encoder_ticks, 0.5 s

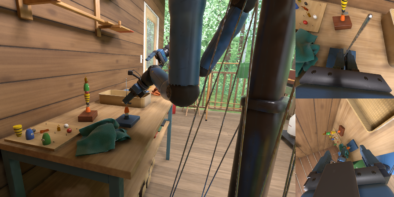R joints 9 24 99 55 -108 21, 581 -122 307, 17 77 -62, 0 -63 -78, 94. L joints -28 -11 114 -38 -78 -123, 467 162 127, 61 35 -71, 49 -87 0, 11. Torso joints 801. Base. Camera -250 645 348, 73 -65 -24, -66 -75 2
2156,2325,3178,2679,822,2289,94,1732,1919,3345,1619,1166,652,11,801,0,0,2048

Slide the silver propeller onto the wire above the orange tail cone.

2156,2326,3178,2679,822,2289,94,1733,1917,3313,1616,1195,672,26,801,0,0,2048
